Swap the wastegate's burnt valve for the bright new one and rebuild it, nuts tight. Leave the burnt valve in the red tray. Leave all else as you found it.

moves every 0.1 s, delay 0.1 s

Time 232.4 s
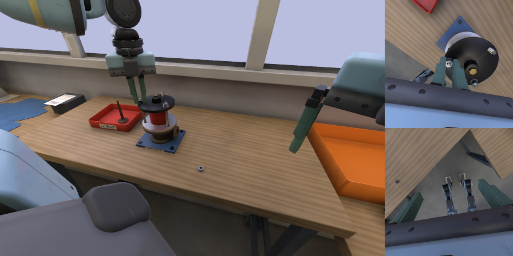C535 R549540284499600500569501428110e587504219 L461552355500600500596500528012e401490308

hold
L500500500500516500500
L500500500500540500500
L500500500500554500500
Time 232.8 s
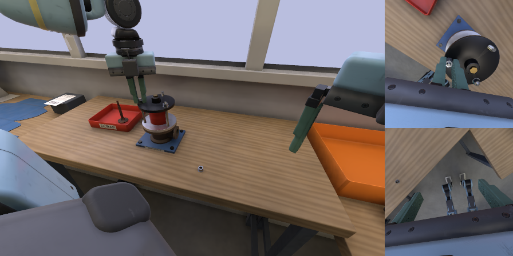C535 R549540284499600500569501428110e587504219 L461552355499600500600501499012e398494311

L500500500500558500500
L500500500499559500500
L500500500499559500500e495521513
L500500500500559500500
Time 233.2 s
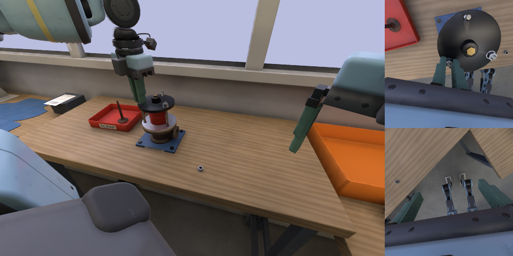C535 R549540284499600500569501428110e587504219 L461552355500600500562500421012e395504317

L500500500500559500500
L500500500500558500500
L500500500500558500500
L500500500500559500500
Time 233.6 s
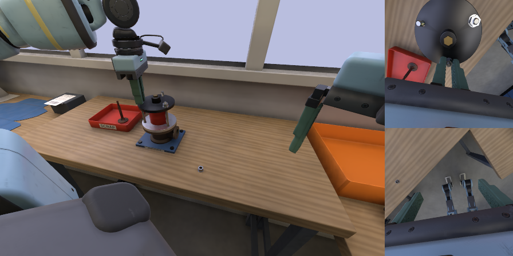C535 R549540284499600500569501428110e587504219 L461552355500600500478500403012e394513322

L500501500499559500500
L500501500499559500500
L500501500500559500500
L500501500500559500500
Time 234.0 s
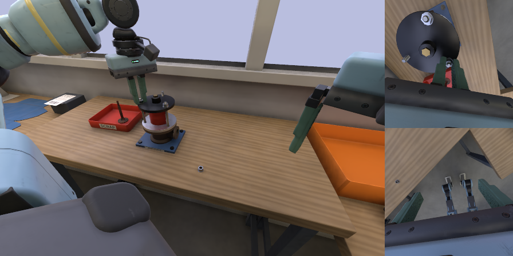C535 R549540284499600500569501428110e587504219 L461552355500600500410500457012e394518324

L500501500500558500500
L500501500500547500500
L500501500500529500510
L500501500500513500500
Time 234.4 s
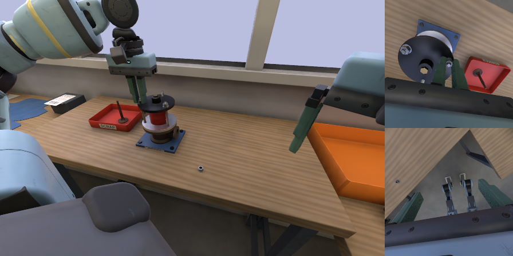C535 R549540284499600500569501428110e587504219 L461552355499600500403499524017e394520326

L500500500500504500500
hold
hold
hold
L500491500e501487495
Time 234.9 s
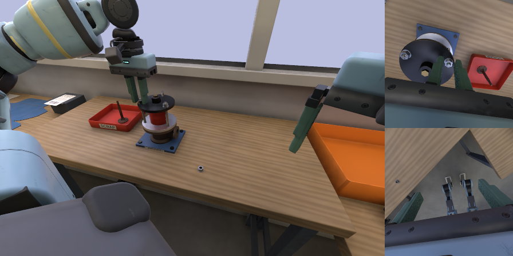C535 R549540284499600500569501428110e587504219 L461552355499600500404499527022e394520326

L502481499500498500500e503475491
L512475491500488500500e509467490
L523477483500477500500e515463490
L534490476500471500500
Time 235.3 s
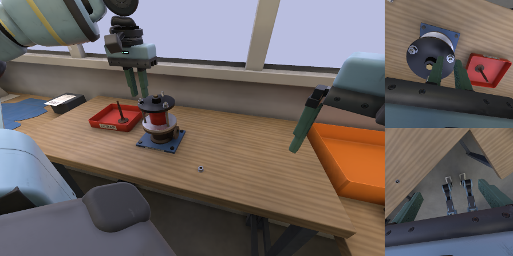C535 R549541284499600500569501428110e587504219 L465544353499600500401499515022e398507322

L541505471500471499500
L542517469500471499500
L541524470500471500500e528479500
L539529472500471500500e531481501
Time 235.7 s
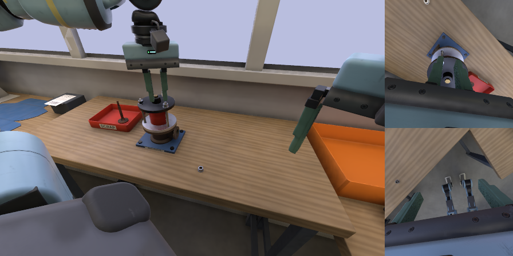C535 R549541284499600500569501428110e587504219 L481547340499600500405500470022e410494320

L537533474500471499500
L534538475500471499500e533492507
L530541478500471499500e532505517
L525545482499470499500e529514522
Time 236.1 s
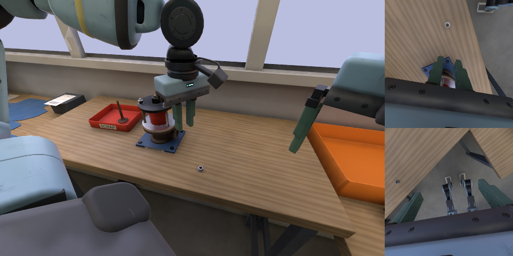C535 R549540284499600500569501428110e587504219 L497562329499600501427500432022e425490323

L520547486499470499500e526520524
L513543491500471499500e520520520
L507535496501473499500e512519516
L502520498500483499500e505513510
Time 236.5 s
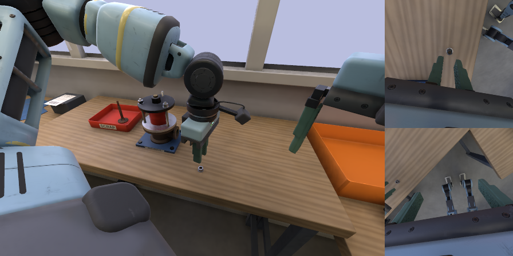C535 R549541284499600500569501428110e587504219 L504581323499600500464500407022e435498331

Le500505504
hold
hold
L500505500
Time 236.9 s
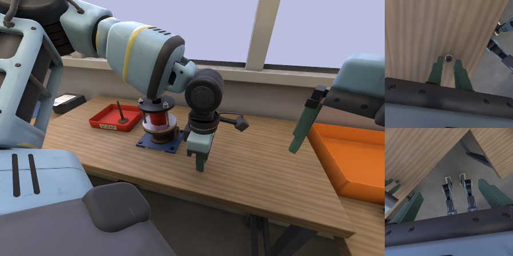C535 R549541284499600500569501428110e587504219 L505585323500600500473500404022e435500332

L499510500
L499511500
L500509500
L500505500
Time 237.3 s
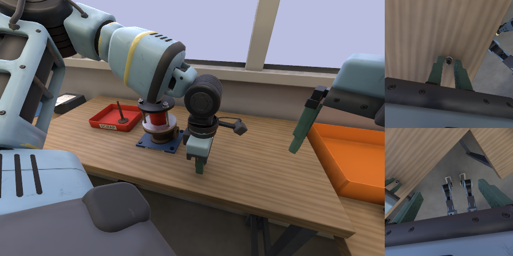C535 R549541284499600500569501428110e587504219 L504588323500600500473500404022e436501333

hold
hold
L500500500500500500478
hold
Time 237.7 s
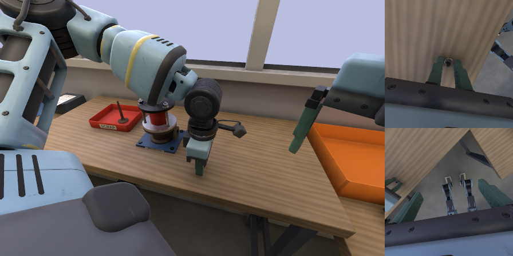C535 R549541284499600500569501428110e587504219 L504589323500600500473500404021e436501333

hold
hold
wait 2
L500496500
L500490500500496500500
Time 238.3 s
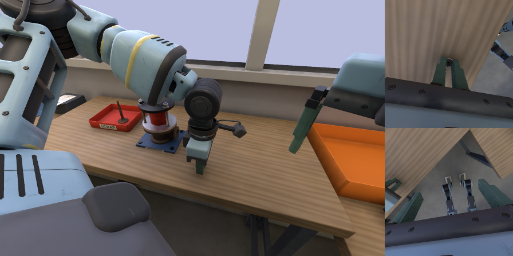C535 R549541284499600500569501428110e587504219 L504589323500600500473500404012e436501333

L499479502500476500500
L497468504500456500500e489486488
L494461508500447500500e482491490
L491459513500445500500e481490488
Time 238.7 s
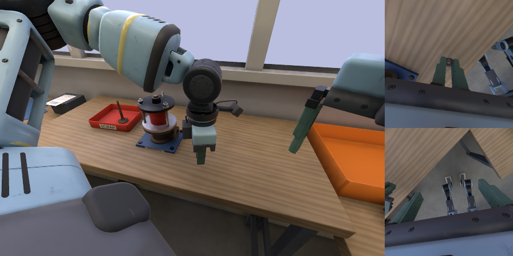C535 R549541284499600500569501428110e587504219 L503576325500600500528500404012e430496329

L488461518500445500500
L486463521500445501500
L485465524500445501500e484495490
L484468526501446500500e485498492
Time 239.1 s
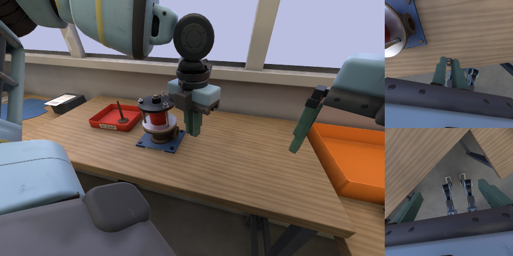C535 R549541284499600500569501428110e587504219 L497559334500600500591500458012e422492323

L482471529501446500500e487494489
L480472530500445500500e489497493
L480475531500445500500e492498495
L479479533500445500500e494499496
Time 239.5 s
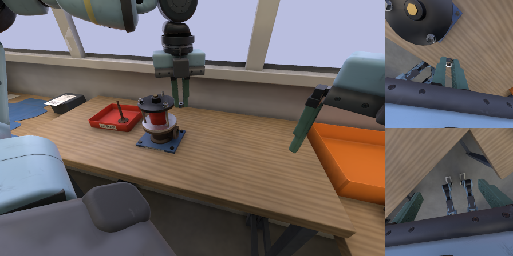C535 R549541284499600500569501428110e587504219 L489546348500600500592500539012e417490320

L478482534500445501500e496500498
L477486535501445501500
L478495535501446500500e499499499
L479504533501446500500e498506504
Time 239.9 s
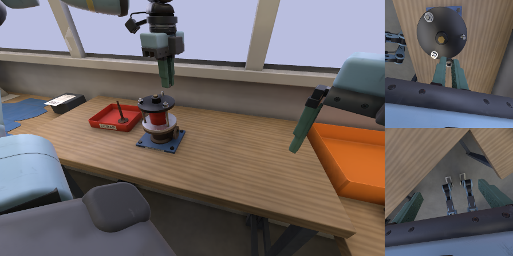C535 R549541284499600500569501428110e587504219 L479541363500600500532500595012e416490319

L485515524500445500500e500503503
L493520512500449500500e503497498
L498512504501469500500e502496497
L500504501501489500500
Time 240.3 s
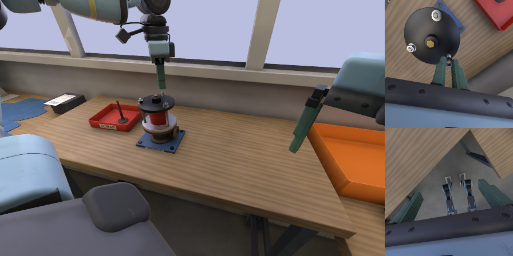C535 R549541284499600500569501428110e587504219 L475547370500600500464500593012e417490319

L500500500
hold
hold
L500501499
L500503499
